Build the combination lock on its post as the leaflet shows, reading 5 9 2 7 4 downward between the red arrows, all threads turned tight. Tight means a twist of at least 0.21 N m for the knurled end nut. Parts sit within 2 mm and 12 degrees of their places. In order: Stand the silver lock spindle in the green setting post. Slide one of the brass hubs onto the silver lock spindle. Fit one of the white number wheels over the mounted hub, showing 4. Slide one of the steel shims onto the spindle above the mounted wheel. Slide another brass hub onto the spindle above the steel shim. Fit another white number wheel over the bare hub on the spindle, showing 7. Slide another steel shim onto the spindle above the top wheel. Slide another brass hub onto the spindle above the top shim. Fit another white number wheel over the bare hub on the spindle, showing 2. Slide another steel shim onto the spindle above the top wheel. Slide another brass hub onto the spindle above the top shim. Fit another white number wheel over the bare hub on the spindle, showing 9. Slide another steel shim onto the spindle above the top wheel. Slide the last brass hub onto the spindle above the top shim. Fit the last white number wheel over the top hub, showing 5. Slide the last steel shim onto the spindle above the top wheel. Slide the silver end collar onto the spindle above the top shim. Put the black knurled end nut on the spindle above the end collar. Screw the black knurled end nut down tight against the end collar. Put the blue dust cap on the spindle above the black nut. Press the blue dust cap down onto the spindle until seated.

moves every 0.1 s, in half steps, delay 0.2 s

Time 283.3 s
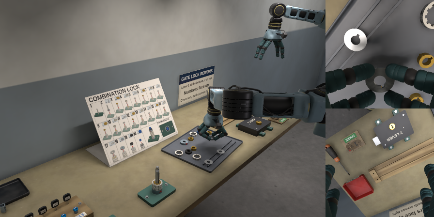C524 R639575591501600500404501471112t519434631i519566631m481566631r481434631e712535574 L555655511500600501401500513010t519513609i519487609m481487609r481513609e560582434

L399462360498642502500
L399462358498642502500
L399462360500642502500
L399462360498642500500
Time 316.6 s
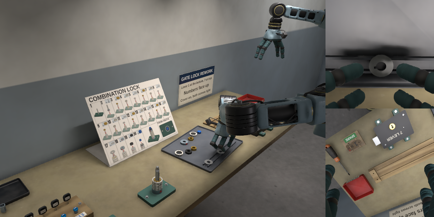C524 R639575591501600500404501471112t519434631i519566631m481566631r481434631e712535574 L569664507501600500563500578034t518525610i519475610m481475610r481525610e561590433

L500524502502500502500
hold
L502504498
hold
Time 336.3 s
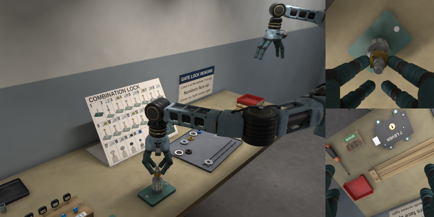C524 R639575591501600500404501471112t519434631i519566631m481566631r481434631e712535574 L497647446499600500400499498020t518517632i519480632m481486629r481510629e567586413

Li500505499r500503501
Lt500497499i500504499m500497501
Lt500496498i500506498m500501500r500499500
Lt500494498i500509497m500503499r500497499
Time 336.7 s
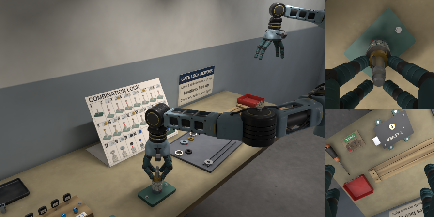C524 R639575591501600500404501471112t519434631i519566631m481566631r481434631e712535574 L498650446499600500400499498021t518517632i519480632m481482630r481513630e567587413

Li500510497m500505498r500496498
Lt500497500i500505499m500501500r500499500
Lt500500501i500499500m500498501r500502501
Lt500502500i500497500m500494501r500505501
Lt500504500i500495500m500493501r500507501
L502486500t500509499i500493500m500491501r500511501
L502462500t500507500i500496500m500495501
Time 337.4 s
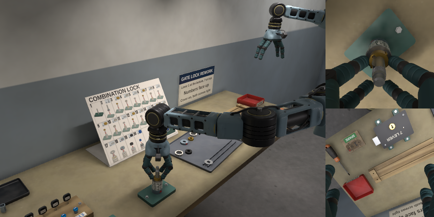C524 R639575591501600500404501471112t519434631i519566631m481566631r481434631e712535574 L498650446499600500400499498025t518519632i519478631m481481630r481515630e567587413

L504428506500502500500t500504499i500499499m500497500r500507500
L511396513500504500500r500504500
L525394540502512498500i500501500m500499500
L543422579504522496500t500499500
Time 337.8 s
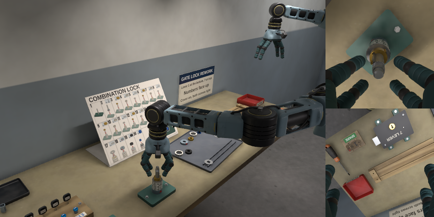C524 R639575591501600500404501471112t519434631i519566631m481566631r481434631e712535574 L498643446499600500400499499035t518526631i519474631m481476631r481523631e567585413

L560462614506528494500
L571494636507530491500e484498531
L575516641507528491500e482502537
L578528645507526491500e481504547
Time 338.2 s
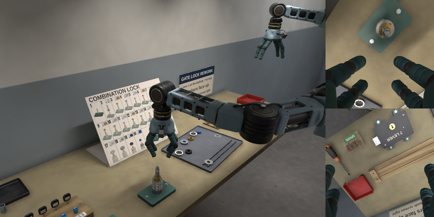C524 R639575591501600500404501471112t519434631i519566631m481566631r481434631e712535574 L505632462502600502401501512034t518525631i519475631m481475631r481525631e566584415

L580534645507524491500
L580534647507524491500
L578536647507522490500
L578536647507522490500
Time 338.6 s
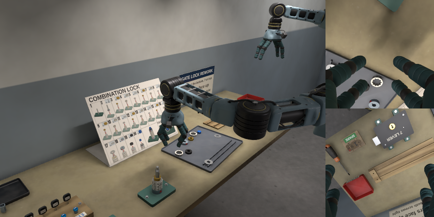C524 R639575591501600500404501471112t519434631i519566631m481566631r481434631e712535574 L515636482506600505403504524034t518525631i519475631m481475631r481525631e563585423

L578536645505522490500
L578538645505522492500
L578536645505522492500
L578536645505522492500
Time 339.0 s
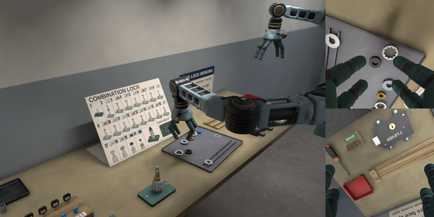C524 R639575591501600500404501471112t519434631i519566631m481566631r481434631e712535574 L527642505512599506407509536034t518525631i519475631m481475631r481525631e560588438

L578536645505522492500
L575536643505522492500
L571534634505520492500
L562534616506518494500
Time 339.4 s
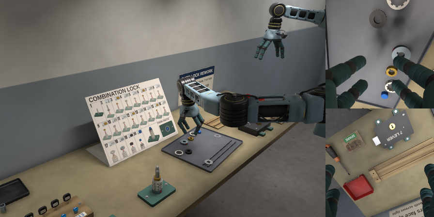C524 R639575591501600501404501471112t519434631i519566631m481566631r481434631e712535574 L541649531519598507414513549034t518525631i519475631m481475631r481525631e562592458

L550532589504512496500
L534526560504508498500
L520518535
L511508517502502500500
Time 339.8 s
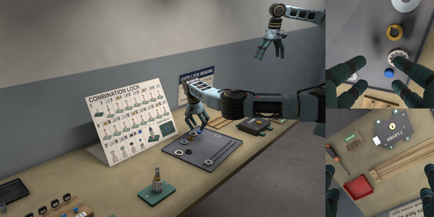C524 R639575592501600500404501471112t519434631i519566631m481566631r481434631e712535574 L549654548523597507419515556034t518525631i519475631m481475631r481525631e568594474

hold
hold
hold
hold
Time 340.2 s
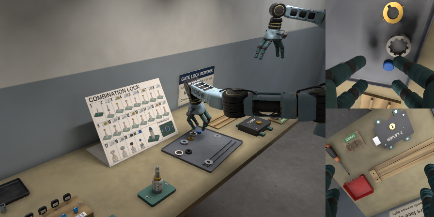C524 R639575591501600500404501471112t519434631i519566631m481566631r481434631e712535574 L550655550523597507419515557034t518525631i519475631m481475631r481525631e569595476

hold
hold
L500500496
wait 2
L502498496
hold
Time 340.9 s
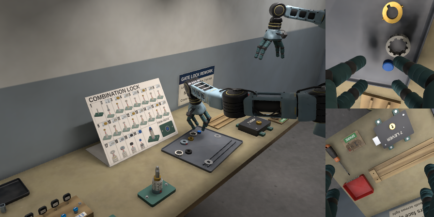C524 R639575592501600500404501471112t519434631i519566631m481566631r481434631e712535574 L550656550523597507419515557034t518525631i519475631m481475631r481525631e569595476

hold
hold
L499514492
L497526488
L497534490
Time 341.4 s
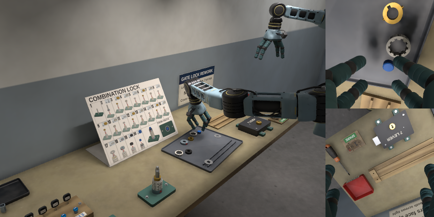C524 R639575592501600500404501471112t519434631i519566631m481566631r481434631e712535574 L550657550523597507419515557034t518525631i519475631m481475631r481525631e569595476

L499530492
L502520496
L502510496
L504504496
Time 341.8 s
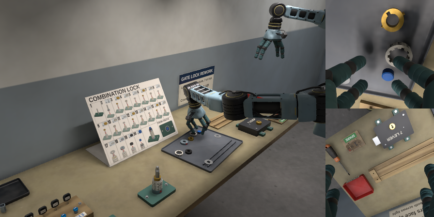C524 R639575592501600500404501471112t519434631i519566631m481566631r481434631e712535574 L550661549523597507419515557034t518525631i519475631m481475631r481525631e569597476

L503502492
L507500488
L509498481
L511498479
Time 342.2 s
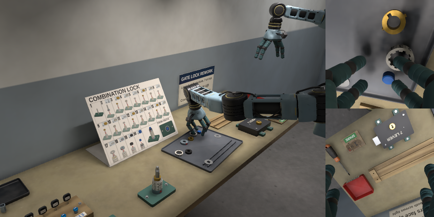C524 R639575592501600500404501471112t519434631i519566631m481566631r481434631e712535574 L550662548523597507419515557034t518525631i519475631m481475631r481525631e569597474

L511498479
L509500483
L507498488
L505492492
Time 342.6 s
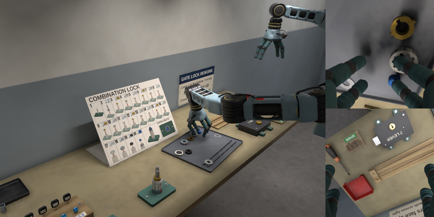C524 R639575591501600500404501471112t519434631i519566631m481566631r481434631e712535574 L551662545523597507419515557034t518525631i519475631m481475631r481525631e567598470

L500486498500500502500
L486482505495500514500
L475482512490498529500
L469484516488498537500
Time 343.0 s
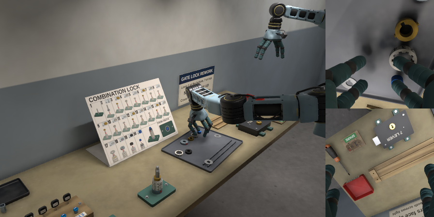C524 R639575591501600500404501471112t519434631i519566631m481566631r481434631e712535574 L551660545521598507419514557034t518525631i519475631m481475631r481525631e566597469

L471486516488498537500
L479490509494498526500
hold
L496496500
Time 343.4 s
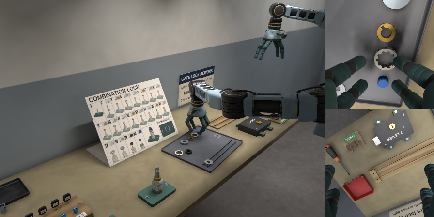C524 R639575592501600500404501471112t519434631i519566631m481566631r481434631e712535574 L546658547502600501417501555034t518525631i519475631m481475631r481525631e568594474

hold
L502498500500500502500
hold
L502498498
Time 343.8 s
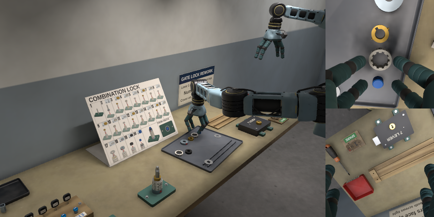C524 R639575591501600500404501471112t519434631i519566631m481566631r481434631e712535574 L545658547500600500417500555034t518525631i519475631m481475631r481525631e568593474

L500502496
L497516492500498500500
L493530486
L493538486500496500500
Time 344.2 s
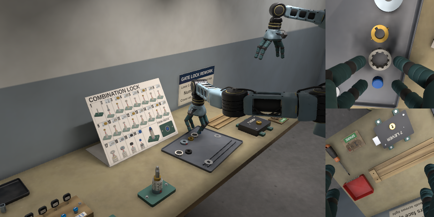C524 R639575592501600500404501471112t519434631i519566631m481566631r481434631e712535574 L545659547500600500416499555034t518525631i519475631m481475631r481525631e568594474

L495538490
L500526494
hold
hold
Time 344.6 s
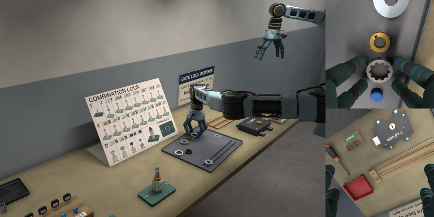C524 R639575591501600500404501471112t519434631i519566631m481566631r481434631e712535574 L544664546500600500416500554034t518525631i519475631m481475631r481525631e568596474

hold
hold
Lt500494500i500506500m500506500r500495500
Lt500488500i500512500m500512500r500489500
Lt500496500i500504500m500504500r500496500
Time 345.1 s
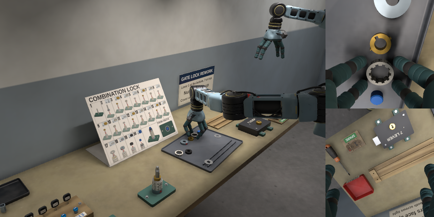C524 R639575591501600500404501471112t519434631i519566631m481566631r481434631e712535574 L544665546500600500415500553033t518525631i519475631m481475631r481525631e568596474

Lt500496498i500510497m500507498r500493498
Lt500493497i500516495m500512496r500488496
Lt500490497i500518494m500515495r500485495
Li500512496m500514495r500488496
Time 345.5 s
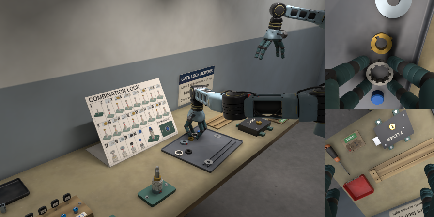C524 R639575592501600500404501471112t519434631i519566631m481566631r481434631e712535574 L544665546500600500415500553015t519516630i519484630m481484630r481515630e568596474

hold
L500496498m500510496
L500476496
L497450488500506500500
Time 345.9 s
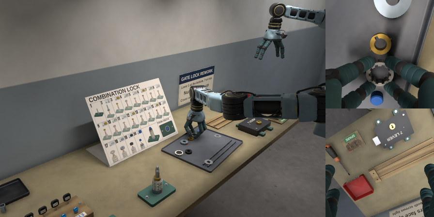C524 R639575592501600500404501471112t519434631i519566631m481566631r481434631e712535574 L544665546500600500416500553012t519514630i519486630m481487630r481513630e568596474

L485432459500526500500
L471426422500548500500
L454436385500570500500
L445446359500586500500
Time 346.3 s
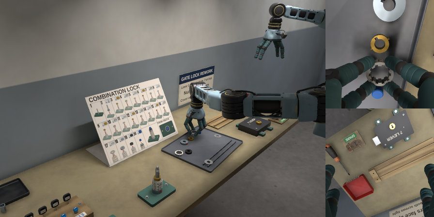C524 R639575592501600500404501471112t519434631i519566631m481566631r481434631e712535574 L542658543500600500420499559012t519514630i519486630m481487630r481513630e565593467

L438456346498596500500e477468365
L437460340498600500500e487472369
L437460340498600498500
L437462340498600498500
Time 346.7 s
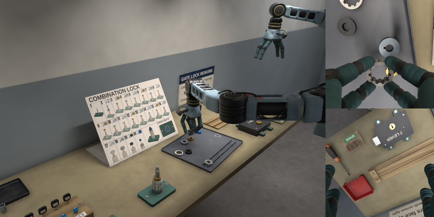C524 R639575591501600500404501471112t519434631i519566631m481566631r481434631e712535574 L533649521499600501454499589012t519514630i519486630m481487630r481513630e560588446

L435462338498600500500
L435462338498602500500
L437460340498600500500
L437460340498600500500
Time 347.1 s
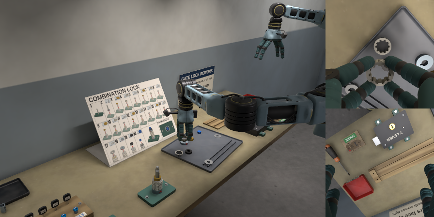C524 R639575591501600500404501471112t519434631i519566631m481566631r481434631e712535574 L522643493500600501514499599012t519514630i519486630m481487630r481513630e562585427

L437460340498600500500
L437462340498602500500
L438468342500602500500
L440476344498600500500
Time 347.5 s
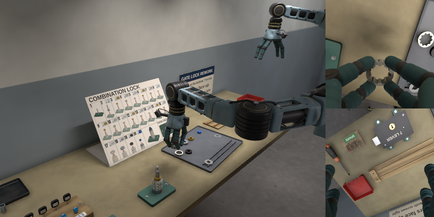C524 R639575591501600500404501471112t519434631i519566631m481566631r481434631e712535574 L513637471500600501558499581012t519514630i519486630m481487630r481513630e567584414

L445486357498590500500
L454494377498580502500
L466498408498560500500
L478500437498542502500
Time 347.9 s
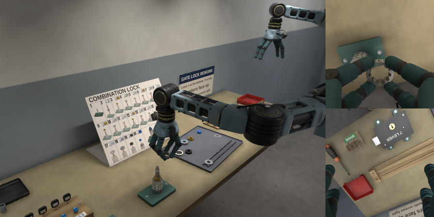C524 R639575591501600500404501471112t519434631i519566631m481566631r481434631e712535574 L502634444501600501593499536012t519514630i519486630m481487630r481513630e569583409

L490500465498524500500
hold
hold
hold
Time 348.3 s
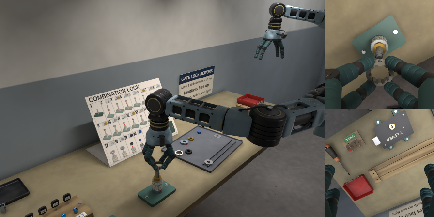C524 R639575591501600500404501471112t519434631i519566631m481566631r481434631e712535574 L499634436501600500598499518012t519514630i519486630m481487630r481513630e570583408

L502498500500500502500
hold
Lt499493497i501511496m501509497r501490496
L502498504
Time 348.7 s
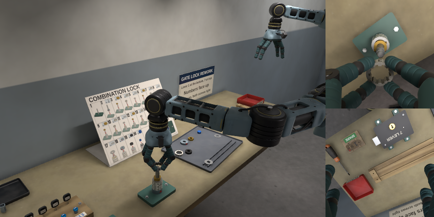C524 R639575591501600500404501471112t519434631i519566631m481566631r481434631e712535574 L498634436500600500598500518012t519514630i519486630m481487630r481513630e570583408

L501504520502502498500
L498512534504504498500
L498526530508504499500
L501538518512502501500
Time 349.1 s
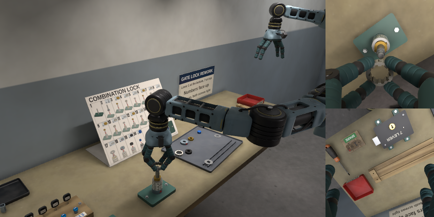C524 R639575591501600500404501471112t519434631i519566631m481566631r481434631e712535574 L498635437501600500598499517012t519514630i519486630m481486630r481513630e569583409

L502548502516500503500
L504548496520500505500i501512496m501510496r501490496
L504542494518500503500
L506534494514500503500
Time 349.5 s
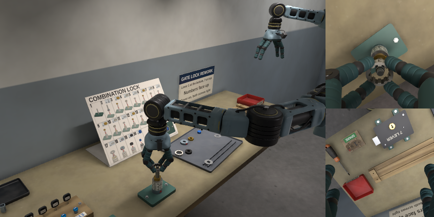C524 R639575591501600500404501471112t519434631i519566631m481566631r481434631e712535574 L498641441501600507599498516012t519514630i519486630m481486630r481513630e570584408

L504524498
L504516500
L502508504
L502504506498500500500i501512495m501510496r501491496
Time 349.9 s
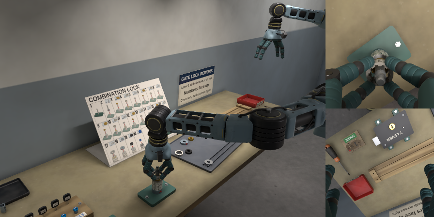C524 R639575591501600500404501471112t519434631i519566631m481566631r481434631e712535574 L498647440499599514599499516012t519514630i519486630m481486630r481513630e571585407

L501504510486500497500
L501504510474500496500i501512495m501510496r501491497
L502504506474500496500
L502502502
